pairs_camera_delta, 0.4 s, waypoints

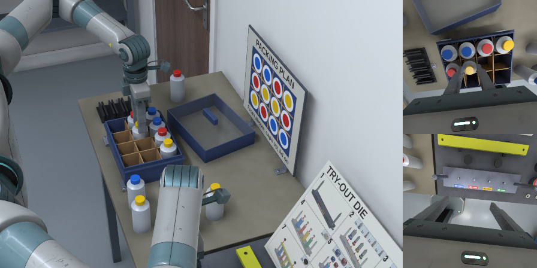R -38 291 1238, -1 77 64, 30 61 -73, 128. L -185 -31 1788, -1 77 64, 35 60 -72, 42. Base. Camera 1228, 1 -77 -64

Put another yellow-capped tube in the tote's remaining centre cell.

R: position x=+0 y=+0 z=+0 | L: position x=+34 y=-3 z=-53 | base forward=+0 left=+0 turn_left=+0.0
